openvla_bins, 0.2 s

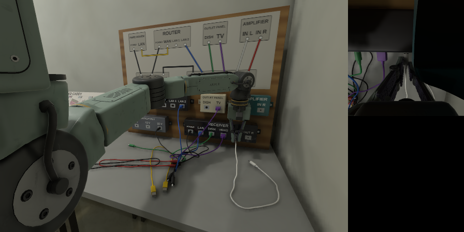R 274 92 690, 6 93 36, 94 7 -33, 11. Base. Camera 1130, -2 -97 -25

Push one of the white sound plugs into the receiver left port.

129 127 132 130 128 127 12 128 128 128
